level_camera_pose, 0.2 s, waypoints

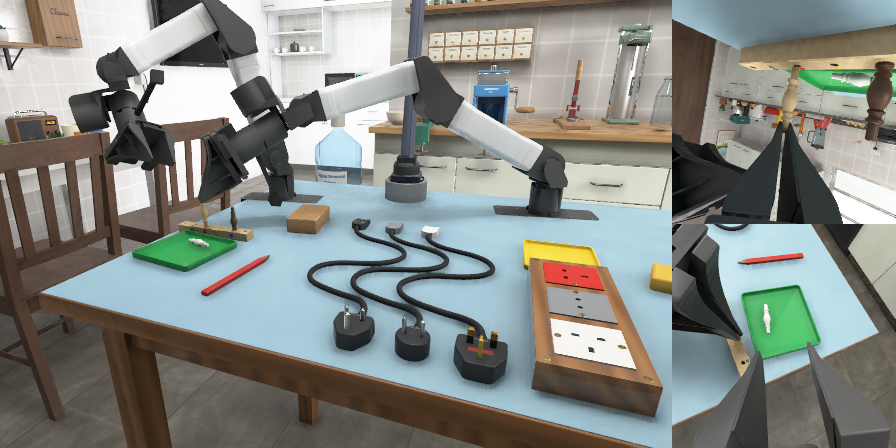R -319 127 755, 43 64 -63, -59 -33 -74, 40. L -248 203 757, -82 45 -36, 40 -1 -92, 4. Camera 275, 0 32 95, 100 1 0
R420532439543564437441467426040 L438551439418545464540499408004

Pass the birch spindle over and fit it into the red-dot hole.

L438551439419545463540499409000
